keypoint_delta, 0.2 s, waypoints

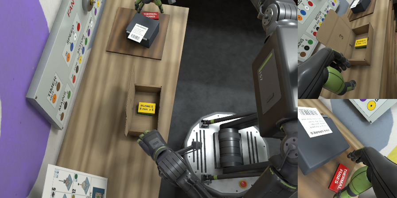R 12 1113 930, 0 100 0, -100 0 -2, 96, tips 15 -10 124, 21 103 125, 4 103 125, -13 104 122, -28 102 104. L 28 1034 262, -3 100 5, 49 6 -87, 34, tips 15 -22 124, 21 -71 125, 4 -72 125, -12 -72 121, -27 -74 109. Base. Camera 1973, 1 92 39, 100 -1 0

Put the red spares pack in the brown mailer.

R501521500499501501499500501t500500500i500500500m500500500r500500500l500501500 L500500500502500496498500504t500500500i500500500m500500500r500500500l500500500 B500500500
